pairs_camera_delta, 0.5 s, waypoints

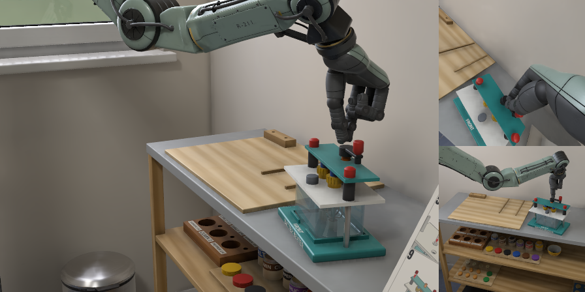R 225 -23 1091, -6 97 23, 82 -9 57, 0, tips 19 46 149, 23 61 150, 8 52 83, -14 49 74. Camera 477, -1 -96 -28

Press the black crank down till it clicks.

position x=-1 y=-9 z=-2 rotation rx=+0.2 ry=+0.2 rz=+0.0 grip=+10 thumb thumb_x=+0 thumb_y=-17 thumb_z=+1 index index_x=-2 index_y=+20 index_z=+3 middle middle_x=+0 middle_y=+0 middle_z=+3 ring ring_x=+0 ring_y=-1 ring_z=+3
